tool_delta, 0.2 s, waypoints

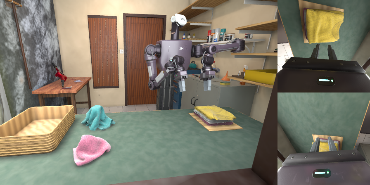R 304 242 946, 13 93 -33, -11 35 93, 28. L 485 241 969, -4 94 -35, 15 -34 -93, 28. Base. Camera 453, 0 27 96, 100 0 0

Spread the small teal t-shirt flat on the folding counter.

R501500500500500500500 L499500500500500500500 B504448500
